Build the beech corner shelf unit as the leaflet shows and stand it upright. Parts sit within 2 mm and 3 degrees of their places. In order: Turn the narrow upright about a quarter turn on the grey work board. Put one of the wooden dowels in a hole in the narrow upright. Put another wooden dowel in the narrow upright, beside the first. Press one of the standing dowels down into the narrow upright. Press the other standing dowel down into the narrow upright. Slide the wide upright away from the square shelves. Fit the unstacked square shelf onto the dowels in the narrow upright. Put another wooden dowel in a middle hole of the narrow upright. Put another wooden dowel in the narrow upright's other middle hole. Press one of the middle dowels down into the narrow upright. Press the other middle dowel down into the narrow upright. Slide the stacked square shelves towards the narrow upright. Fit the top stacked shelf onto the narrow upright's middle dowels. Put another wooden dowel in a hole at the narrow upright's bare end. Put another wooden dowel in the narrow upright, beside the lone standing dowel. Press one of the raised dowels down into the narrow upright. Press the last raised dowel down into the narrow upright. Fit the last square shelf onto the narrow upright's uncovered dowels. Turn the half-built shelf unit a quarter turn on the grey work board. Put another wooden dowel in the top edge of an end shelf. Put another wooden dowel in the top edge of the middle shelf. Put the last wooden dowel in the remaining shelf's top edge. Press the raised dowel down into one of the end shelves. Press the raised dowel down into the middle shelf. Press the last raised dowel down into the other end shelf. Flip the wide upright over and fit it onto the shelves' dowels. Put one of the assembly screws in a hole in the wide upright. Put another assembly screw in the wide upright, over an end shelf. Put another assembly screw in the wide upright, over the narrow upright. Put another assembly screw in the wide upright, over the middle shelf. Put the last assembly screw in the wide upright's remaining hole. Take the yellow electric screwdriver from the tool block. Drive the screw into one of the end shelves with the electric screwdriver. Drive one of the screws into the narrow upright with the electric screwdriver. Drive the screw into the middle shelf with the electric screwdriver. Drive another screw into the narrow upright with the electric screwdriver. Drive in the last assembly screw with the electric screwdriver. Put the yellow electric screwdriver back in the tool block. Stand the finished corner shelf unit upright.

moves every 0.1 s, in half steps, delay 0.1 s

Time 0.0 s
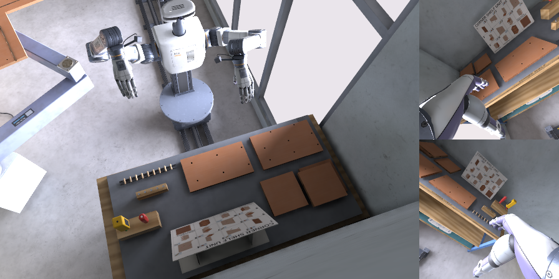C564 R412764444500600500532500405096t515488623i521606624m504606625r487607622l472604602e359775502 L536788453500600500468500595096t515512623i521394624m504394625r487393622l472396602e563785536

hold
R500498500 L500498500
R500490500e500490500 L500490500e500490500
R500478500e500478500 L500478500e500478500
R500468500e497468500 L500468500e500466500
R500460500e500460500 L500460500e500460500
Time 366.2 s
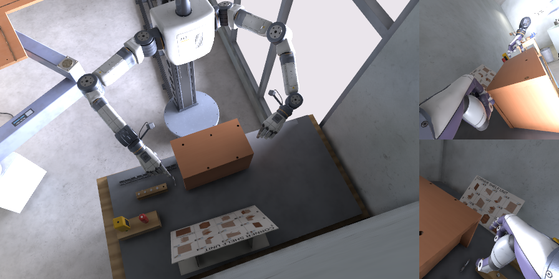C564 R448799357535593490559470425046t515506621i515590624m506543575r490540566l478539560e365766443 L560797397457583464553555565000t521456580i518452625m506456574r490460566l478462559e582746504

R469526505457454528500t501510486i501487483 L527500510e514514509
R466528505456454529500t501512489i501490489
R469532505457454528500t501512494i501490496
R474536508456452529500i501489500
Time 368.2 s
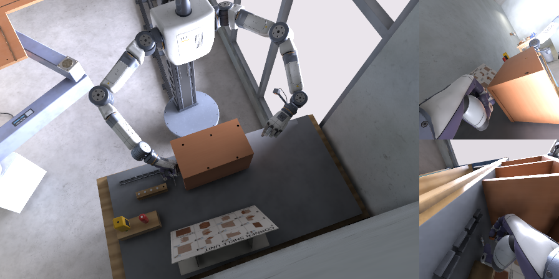C564 R455841358523571433594500533009t517529607i518564608m506543574r490540566l478539560e371784440 L564797399457583464553555565000t521456580i518452625m506456574r490460566l478462559e584748505

hold
R500512497
R500526497
R500528500
R499520499
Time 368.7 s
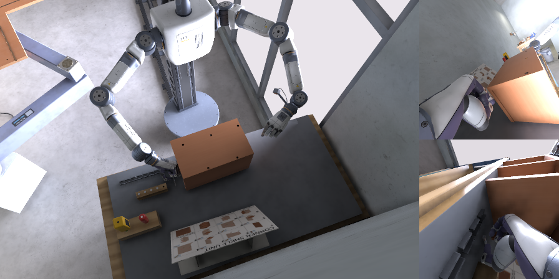C564 R455845358523571433594500533009t517529607i518564608m506543574r490540566l478539560e372786440 L564797399457583464553555565000t521456580i518452625m506456574r490460566l478462559e584748505

hold
hold
hold
Rt500505500i501495500
hold
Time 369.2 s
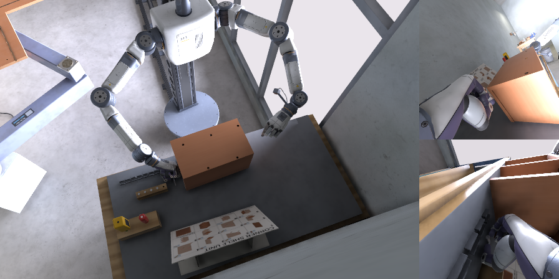C564 R455846358523571433595500533009t517530607i518563608m506543574r490540566l478539560e373786440 L564797399457583464553555565000t521456580i518452625m506456574r490460566l477462559e584748505

Ri501495500
Rt500502500i500495500
Rt500501500i500495500
Rt500497500i500495500
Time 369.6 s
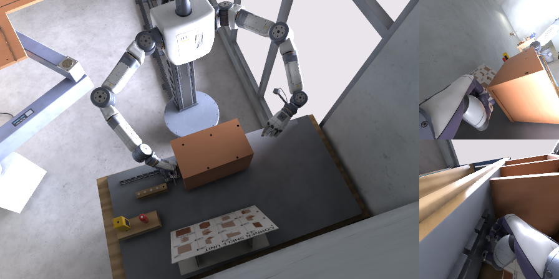C564 R455846358523571433594500533001t517535607i518557608m506543574r490540566l478539560e373786440 L564797399457583464553555565000t521456580i518452625m506456574r490460566l478462559e584748505

Ri501495500
Rt500500499i500499499
Rt500503499i500499499m500500498r500500498l501500498
Rt500504499i500499499m500500497r500500497l501500497
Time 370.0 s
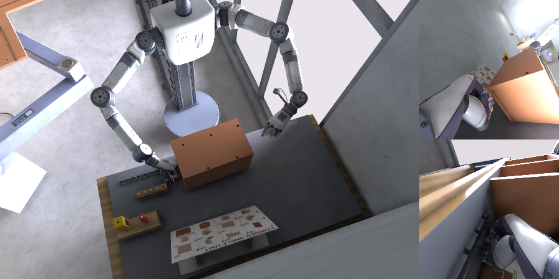C564 R455846358523571433594500533000t517534606i519554607m506543574r490540566l479539559e373786440 L564797399457583464553555565000t521456580i518452625m506456574r490460566l477462559e584748505

Rm500500497r500500497
Rt500502499m500500497r500500497l500500498
Ri500498499m500500497r500501498l500501498
Rt500502499r500501498
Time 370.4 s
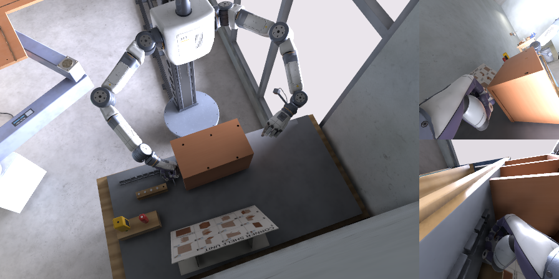C564 R455846358523571433594500533000t517536605i519553607m507544570r490540562l479539556e373786440 L564797399457583464553555565000t521456580i518452625m506456574r490460566l477462559e584748505

R500496500t500502500
R500490500e499484496
R500482500e497484497
R500476500
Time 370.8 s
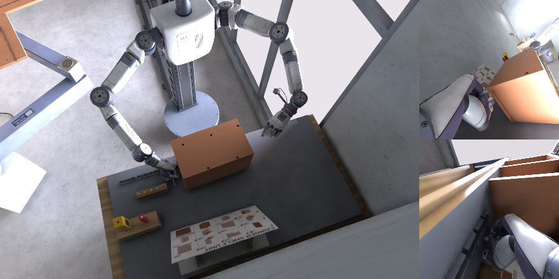C564 R455844358523570433594500533000t517536606i519552607m507544569r490541561l479540555e372784440 L564797399457583464553555565000t521456580i518452625m506456574r490460566l478462559e584748505

R497474503
R493464501
R484458504i500498500
R473454507
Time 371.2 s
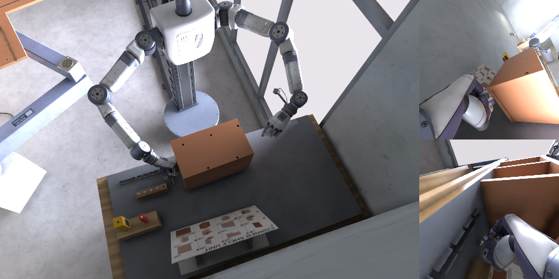C564 R454837359523571433595500533000t517537606i519551607m507544568r490541561l479540555e370781441 L564797399457583464553555565000t521456580i518452625m506456574r490460566l478462559e584748505

R472462508t500501499
Rt500502500i500499500
hold
R501502499t500502500
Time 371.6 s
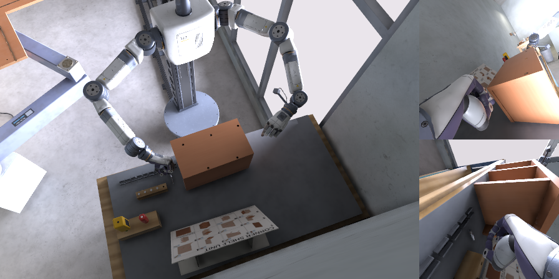C564 R450832360523570433594500533000t517538606i519551607m507543568r490541561l479540555e367779443 L564797399457583464553555565000t521456580i518452625m506456574r490460566l478462559e584748505

Ri500498499
hold
hold
Rt500502499
